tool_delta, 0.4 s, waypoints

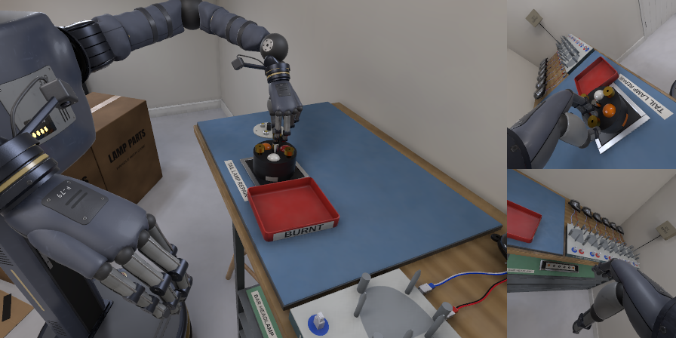R -132 289 195, 0 100 0, 98 0 -18, 96, tips 15 -12 123, 21 106 124, 4 106 125, -13 107 122, -28 104 102. L 67 392 692, 0 100 0, -26 0 97, 17, tips 15 -31 124, 24 -62 125, 6 -63 125, -10 -41 57, -21 -41 52. Base. Camera 497, 1 59 81, 100 -1 0

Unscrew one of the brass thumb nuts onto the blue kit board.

R500500500 L501499500500501433485t502490497i499505499m500506498r499498499l500500500 B500500500
